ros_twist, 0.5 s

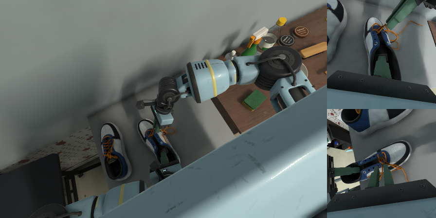R 483 -40 106, -14 50 -85, 94 -21 -28, 13. L 378 2 82, 65 -24 -72, -33 -94 2, 0. Base. Camera 307 -37 744, 33 -11 -94, -59 -80 -11

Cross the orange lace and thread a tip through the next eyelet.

right_twist: {linear: {x: -0.009, y: 0.000, z: -0.022}, angular: {x: 0.00, y: 0.00, z: -0.05}}
right_gripper: {position: 0.013}
left_twist: {linear: {x: 0.000, y: 0.000, z: 0.000}, angular: {x: 0.00, y: 0.00, z: 0.00}}
left_gripper: {position: 0.000}
cmd_vel: {linear: {x: 0.000, y: 0.000}, angular: {z: 0.000}}
